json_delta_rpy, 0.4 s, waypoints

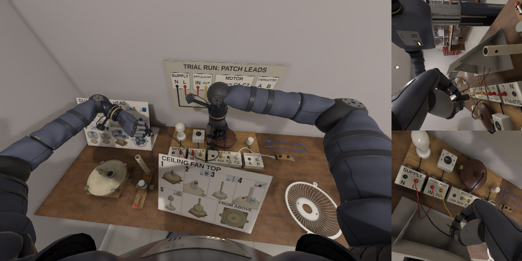R 426 -57 261, -62 17 -76, 69 -33 -64, 0, tips 16 37 125, 19 59 126, 7 45 62, -10 43 56, -22 42 51. L 498 205 261, 27 -74 -62, 90 42 -10, 1, tips 16 -34 124, 16 -56 126, 7 -45 63, -10 -43 56, -22 -41 51. Base. Head 0 50. Camera 128 0 713, 64 0 -77, 0 -100 0

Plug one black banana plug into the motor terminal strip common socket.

{"right": {"position": {"x": -0.7, "y": -1.1, "z": -0.2}, "thumb": {"thumb_x": 2.6, "thumb_y": 18.1, "thumb_z": -6.3}, "index": {"index_x": 1.0, "index_y": -19.9, "index_z": -8.0}, "middle": {"middle_x": 0.0, "middle_y": 0.1, "middle_z": 0.0}, "ring": {"ring_x": -0.1, "ring_y": 0.3, "ring_z": -0.1}, "little": {"little_x": 0.4, "little_y": 0.0, "little_z": -0.1}}, "left": {"position": {"x": 0.2, "y": -0.9, "z": -0.2}, "grip": 0.00, "thumb": {"thumb_x": 2.8, "thumb_y": -16.9, "thumb_z": -6.0}, "index": {"index_x": 3.2, "index_y": 16.6, "index_z": -7.2}, "middle": {"middle_x": 0.0, "middle_y": 0.0, "middle_z": -0.1}, "ring": {"ring_x": -0.1, "ring_y": -0.3, "ring_z": -0.2}, "little": {"little_x": 0.4, "little_y": 0.0, "little_z": 0.0}}, "base": {"forward": 0.0, "left": 0.0, "turn_left": -12.5}, "head": {"pan": 0.0, "tilt": -0.1}}
